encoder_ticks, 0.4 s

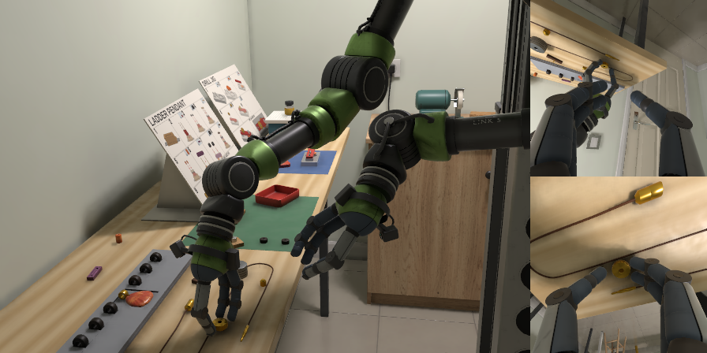R joints -56 34 43 21 -41 147, 415 317 23, 0 0 -100, -23 -97 0, 32, tips 0 -25 146, 12 24 147, -12 24 147. L joints -11 -54 135 -54 -76 -27, 260 319 142, 68 18 -71, -35 93 -10, 32, tips 0 25 145, 12 -24 147, -12 -24 146. Torso joints 769. Base. Camera 125 1087 542, 23 -92 -32, -97 -23 -5
1413,2434,2537,2285,1587,3724,32,0,-25,146,12,24,147,-12,24,147,1919,1438,3579,1436,1181,1736,32,0,25,145,12,-24,147,-12,-24,146,769,0,0,2048

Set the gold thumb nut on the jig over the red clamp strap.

1413,2437,2523,2290,1596,3719,32,0,-26,146,12,24,147,-12,24,147,1919,1438,3579,1436,1181,1736,33,0,25,145,12,-24,147,-12,-24,146,769,0,0,2048
